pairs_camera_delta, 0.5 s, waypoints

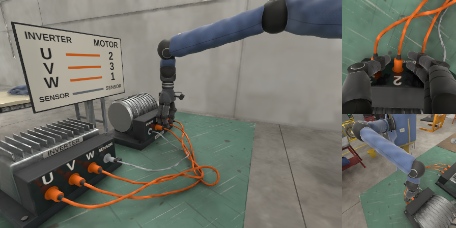R -17 43 884, -1 95 30, -46 26 -85, 41, tips 0 -33 177, 15 31 178, -15 31 178. Base. Camera 389, 1 -95 -30

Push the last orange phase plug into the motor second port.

position x=+6 y=-17 z=-8 rotation rx=+0.5 ry=+0.5 rz=+0.2 grip=-1 thumb thumb_x=+0 thumb_y=+1 thumb_z=+0 index index_x=+0 index_y=+0 index_z=+0 middle middle_x=+0 middle_y=+0 middle_z=+0 | base forward=+0 left=+0 turn_left=+0.0
